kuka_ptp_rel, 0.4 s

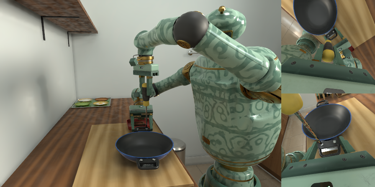R joints 59 54 -61 125 -108 52 -38, 442 -67 71, 14 81 -57, 98 -18 -1, 71. L joints 134 3 -97 90 -91 102 82, 425 -59 238, -1 -1 -100, 49 -87 1, 29. Torso joints 223. Base. Camera 621 698 384, -22 -96 -19, -97 22 -1

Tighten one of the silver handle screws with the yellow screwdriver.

R: GRIP(61.2)
L: PTP_REL {A1 -0.45, A2 -0.17, A3 -0.22, A4 0.26, A5 -0.38, A6 -0.22, A7 30.89}
L: GRIP(19.3)
